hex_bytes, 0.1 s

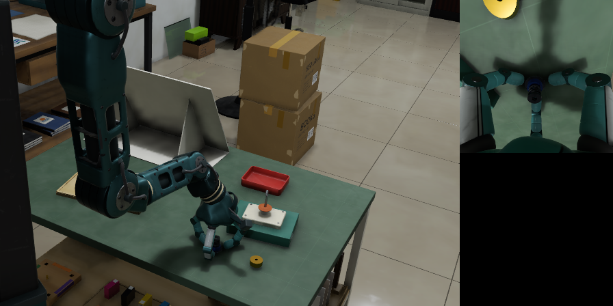R 27 870 1126, 0 100 -1, -96 0 -28, 44, tips 0 -31 137, 27 15 137, -26 15 137. Base. Camera 871, 4 47 88, 100 -7 0

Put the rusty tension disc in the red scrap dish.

7FC7F776F800800800B2B800800800800800800800800800800800800
